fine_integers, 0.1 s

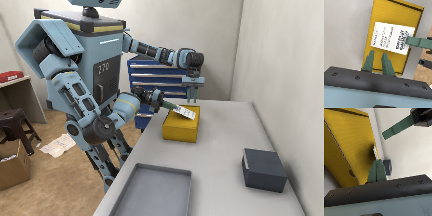R 438 -12 122, 95 0 -30, 30 -1 95, 0. L 520 45 143, -2 -29 -96, -100 1 2, 21. Base. Camera 595 -809 518, -24 87 -44, 97 25 -5
43816,-1170,12198,14418,14216,10521,0,51989,4473,14320,20456,-20651,2881,2100,0,0,0

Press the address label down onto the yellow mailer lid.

43320,-1121,10600,14415,14251,10529,9,51575,1369,12929,20593,-20766,2552,2100,15,8,2
